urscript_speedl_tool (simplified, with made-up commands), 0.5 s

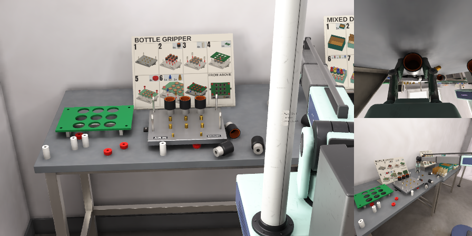R 389 898 1793, -46 82 -35, 61 0 -80, 43. Camera 923, -1 48 88, 100 3 0

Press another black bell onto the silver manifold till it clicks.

speedl(in_tool([-0.124, -0.025, -0.008, 0.19, 0.11, -0.34]), a=5)
rq_move(169)
